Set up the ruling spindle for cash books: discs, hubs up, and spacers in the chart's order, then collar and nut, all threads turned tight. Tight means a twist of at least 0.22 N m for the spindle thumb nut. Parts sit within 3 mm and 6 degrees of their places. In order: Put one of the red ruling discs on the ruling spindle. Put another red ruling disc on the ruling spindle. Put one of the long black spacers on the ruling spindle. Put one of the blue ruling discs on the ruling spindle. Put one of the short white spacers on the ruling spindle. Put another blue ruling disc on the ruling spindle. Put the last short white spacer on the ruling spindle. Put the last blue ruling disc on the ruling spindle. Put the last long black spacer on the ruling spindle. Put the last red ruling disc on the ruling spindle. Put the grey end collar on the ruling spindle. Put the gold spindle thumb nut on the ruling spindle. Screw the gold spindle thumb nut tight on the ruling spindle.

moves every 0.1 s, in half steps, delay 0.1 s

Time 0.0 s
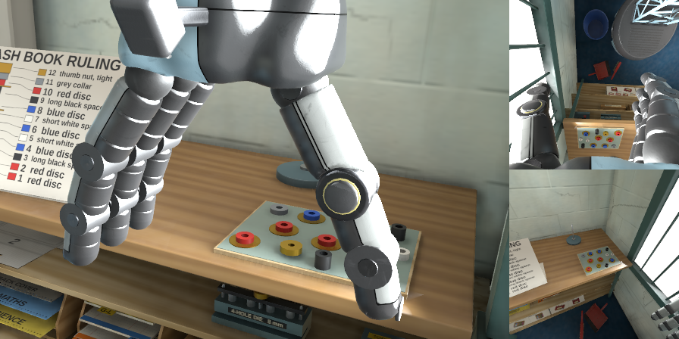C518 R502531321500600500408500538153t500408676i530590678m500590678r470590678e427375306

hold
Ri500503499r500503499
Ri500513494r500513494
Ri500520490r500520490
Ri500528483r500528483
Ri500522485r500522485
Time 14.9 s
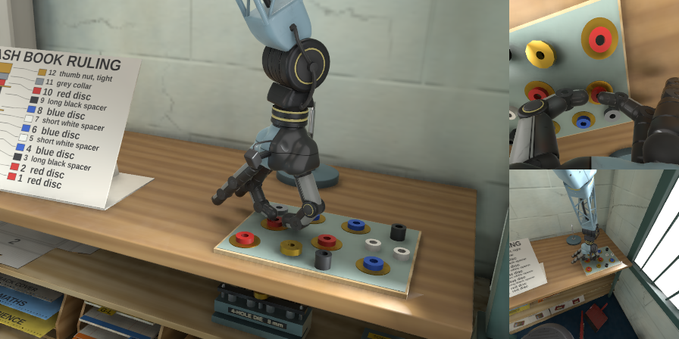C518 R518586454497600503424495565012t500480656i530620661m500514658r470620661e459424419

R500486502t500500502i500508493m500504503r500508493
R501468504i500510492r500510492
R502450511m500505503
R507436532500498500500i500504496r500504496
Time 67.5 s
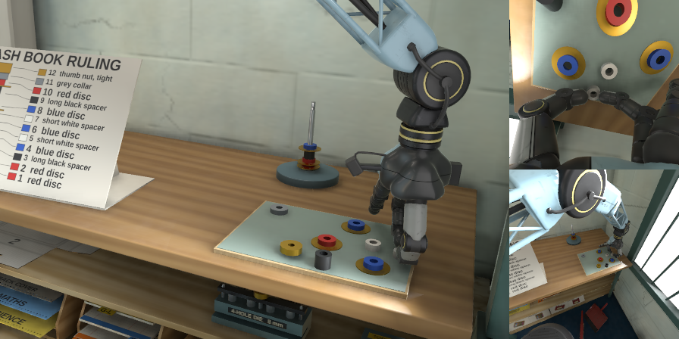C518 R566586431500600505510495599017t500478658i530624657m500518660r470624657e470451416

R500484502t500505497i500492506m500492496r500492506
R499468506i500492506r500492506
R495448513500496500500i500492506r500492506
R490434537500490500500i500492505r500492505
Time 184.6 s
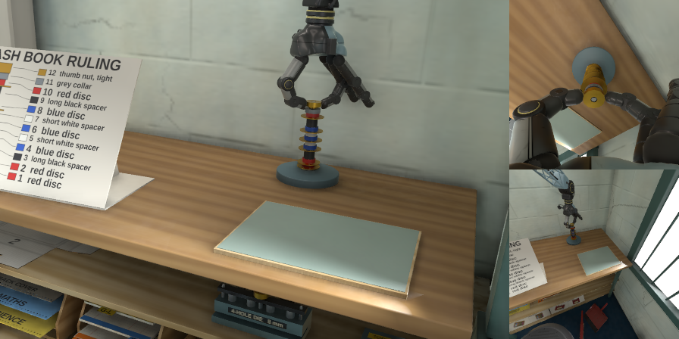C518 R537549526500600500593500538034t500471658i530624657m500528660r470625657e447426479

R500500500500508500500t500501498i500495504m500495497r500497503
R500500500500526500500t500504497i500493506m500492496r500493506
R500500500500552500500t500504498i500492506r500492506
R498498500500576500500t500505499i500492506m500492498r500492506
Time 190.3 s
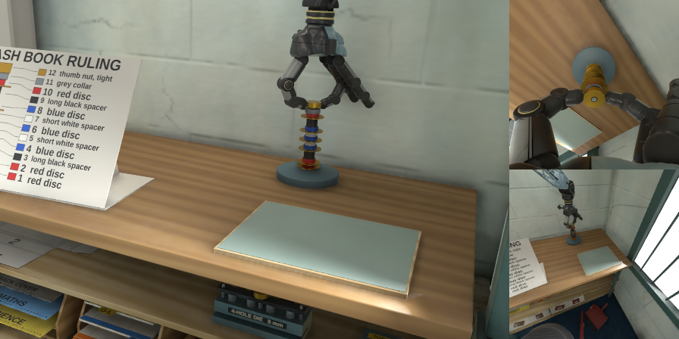C518 R537549526500600500593500536034t500471658i530625656m500527660r470625657e447425479

R500500500500526500500t500503498i500493506m500493497r500493506
R500500500500552500500t500504498i500491508m500492497r500491508
R498500500500576500500t500505498i500492507m500492497r500491507
R498500500500592500500i500492506r500491506
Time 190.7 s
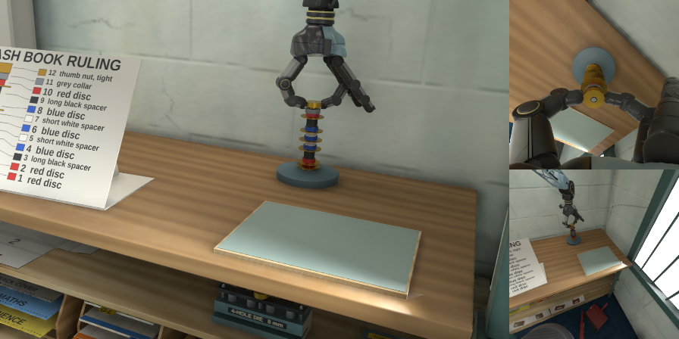C518 R537550526500600500600500505031t500471657i530617664m500526659r470616665e445426482

R498498500500598500500t500505499i500492506m500492498r500494505
R498498500500600500500
R498498502500600500500i500499501r500501499
R498500502502600500500r500499501
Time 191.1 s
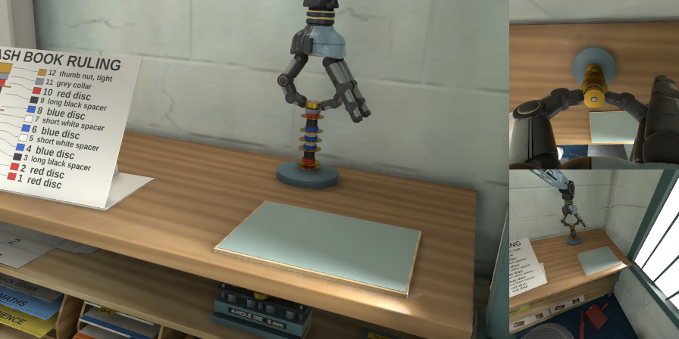C518 R537549526500600500585500447031t500472657i530609670m500526660r470608670e442427487

R498500500502600500500m500491497r500496502
R498500502500600500500
R498500502500600500500
R498500502500598500500r500496502
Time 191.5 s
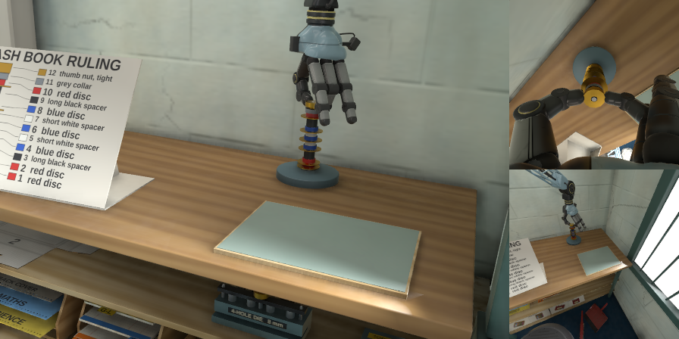C518 R537549526500600500530500405031t500472657i530608670m500526660r470604672e439428493

R498500502500596500500i500499500r500495503
R498500502500594500500
R497500503500594500500i500498501r500496502
R497500503500594500500i500495503r500499500
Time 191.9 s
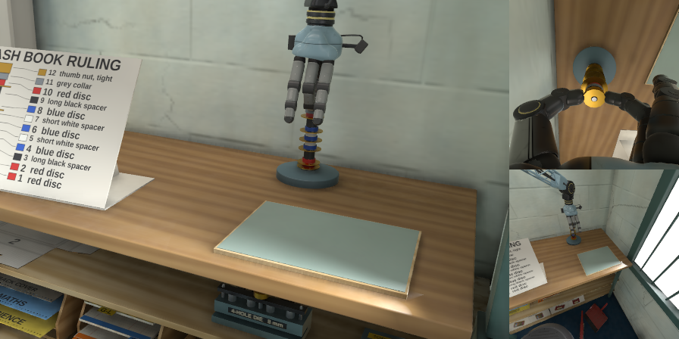C518 R537549526500600500463500407030t500472658i530607671m500526660r470600675e436431499

R497500503500582500500i500494503r500499500
R497500503500550500500r500498500
Ri500496502r500497501
R499500504500502500500i500496502r500497501
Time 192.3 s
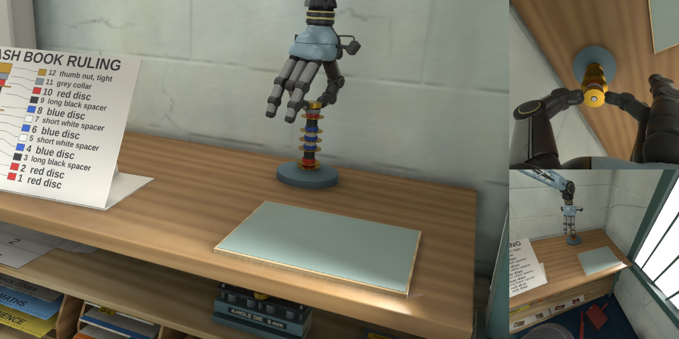C518 R537550526500600500425500434030t500472658i530601674m500526660r470597675e434433503

hold
hold
R500500500500500500500i500497501
hold
hold
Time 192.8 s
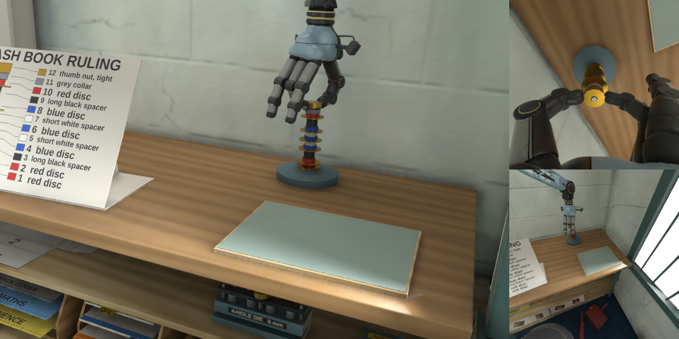C518 R537550526500600500424500435030t500472658i530597676m500526660r470595676e434434503

hold
R500500500500500500500
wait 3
R497500503500498500500t500503498m500493497
R497500505500494500500t500501499m500497499
R497500505500486500500t500499500m500500501
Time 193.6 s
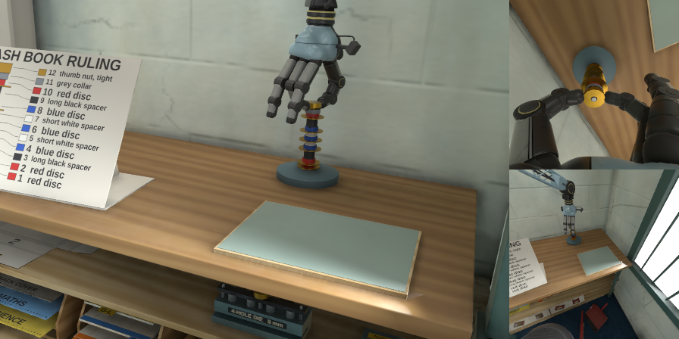C518 R537550526500600500425500434031t500472657i530595676m500526660r470595676e434434503

R499500504500472500500m500501500
R500500502500446498500t500499500
R500500500500420498500t500499500m500501499
R500498498500406500500t500497500m500502499
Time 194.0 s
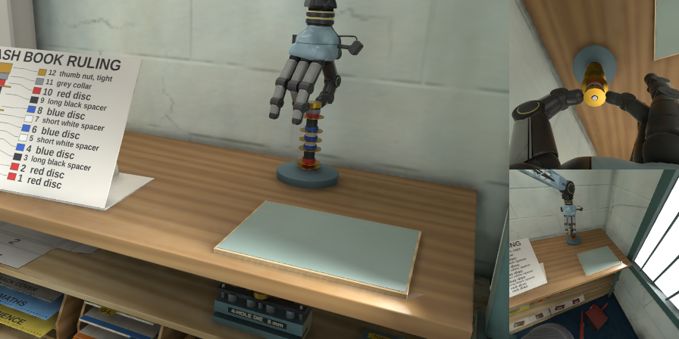C518 R537550526500600500439500421034t500471658i530595676m500528660r470595676e435433502

R502500498500402500500t500496500m500503499
R500500500500402500500
R500498500500402500500
R498498500500402500500i500511494r500511494
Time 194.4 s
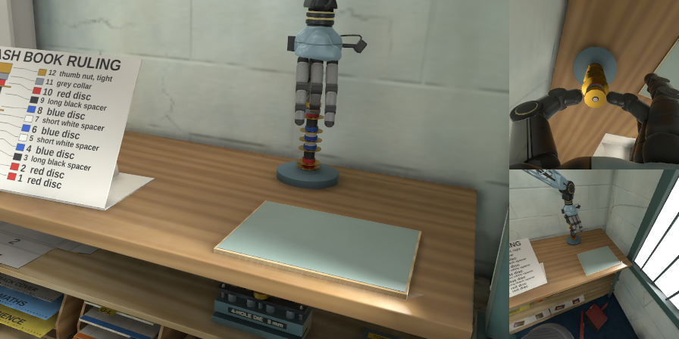C518 R537550526500600500502500400040t500468657i530595676m500531660r470595676e438430496

R500500498500400500500i500517491r500517491
R500500498500400500500i500517490m500499501r500517490
R500500498500402500500i500516489r500515490
R500500500500402500500i500513490r500513490
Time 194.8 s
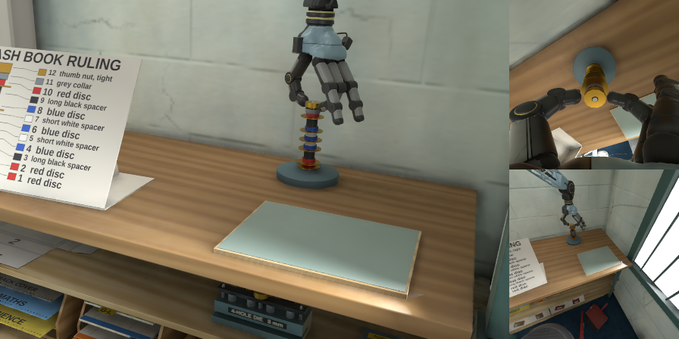C518 R537550526500600500573500431042t500467657i530612667m500531660r470612667e442427489

R500500500500402500500i500510492r500510492
R500498500500402500500i500506495r500507495
R498500498500402500500
R498500500500406500500
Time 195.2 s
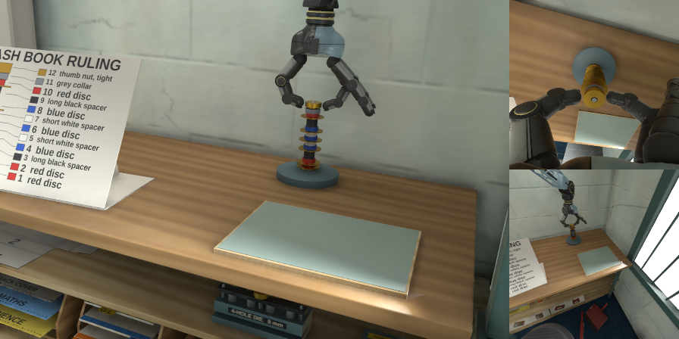C518 R537550526500600500599500485041t500467657i530623658m500531660r470623658e444426484

R500500498500422500500
R500500500500444500500t500503501m500497500
R500500500500470500500t500506501m500495500
Rm500495500
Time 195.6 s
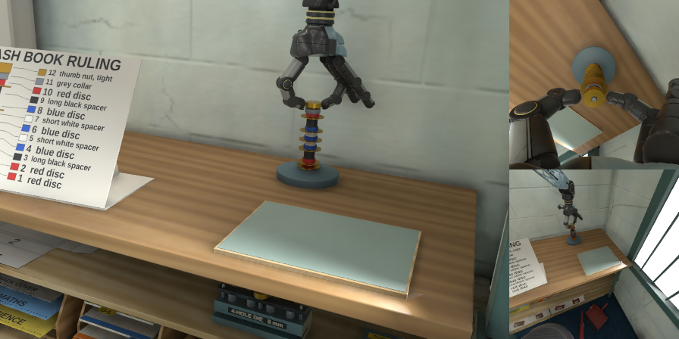C518 R537549526500600500592500540040t500467658i530624657m500530660r470625657e447426479

Rt500504500m500495500
R500500500500504500500t500499499m500498499
R500500500500506500500t500501498i500497502m500495497r500498502
R500500500500516500500t500503498i500493506m500492496r500493506
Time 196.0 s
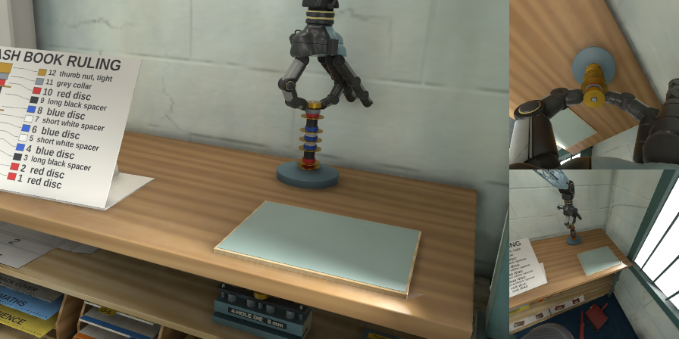C518 R537549526500600500590500544033t500471659i530624657m500527661r470625657e447426478

R500500500500542500500t500505498i500492506m500492496r500493506
R498498500500566500500i500492506m500492497r500492506
R498498500500582500500t500505498i500492506m500492497r500492506
R498498500500586500500i500492505m500491497r500492506
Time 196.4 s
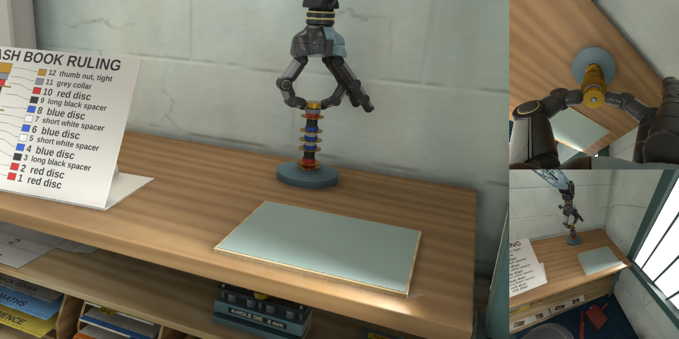C518 R537550526500600500599500512031t500471657i530615664m500526660r470616664e445426482

R498498500500588500500i500492505r500492505
R498498500500588500500i500492505r500492505
R498498500500590500500i500492505r500493504
R498498502500590500500i500492505r500492504
